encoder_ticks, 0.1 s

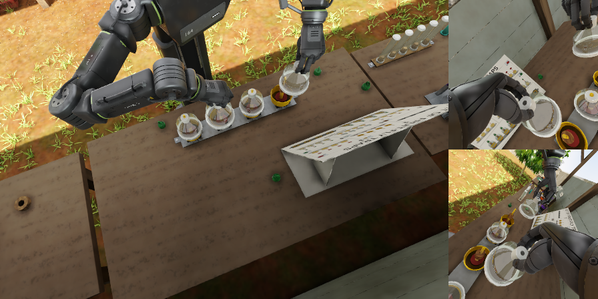R joints 79 65 -61 121 108 -73 -11, 414 -167 257, -8 3 -100, 37 93 0, 21, tips 12 21 104, 20 54 105, 5 54 105, -8 36 47, -18 35 43. L joints 106 48 -92 116 87 -60 37, 487 83 268, -5 -8 -100, -80 60 -1, 21, tips 12 -21 104, 20 -55 106, 5 -55 105, -8 -35 47, -18 -35 43. Torso joints 692. Base. Camera 756 -363 841, -34 18 -92, 64 77 -8
2942,2792,1359,3427,3271,1216,1926,21,12,21,104,20,54,105,5,54,105,-8,36,47,-18,35,43,3259,2598,998,3368,3038,1362,2470,21,12,-21,104,20,-55,106,5,-55,105,-8,-35,47,-18,-35,43,692,0,0,2048

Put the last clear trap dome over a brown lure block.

2940,2794,1359,3425,3273,1217,1921,6,12,30,102,19,50,104,5,49,103,-8,36,48,-18,35,43,3258,2593,998,3364,3038,1361,2470,6,13,-30,102,20,-50,104,5,-50,104,-8,-35,48,-18,-35,43,692,-2,4,2064
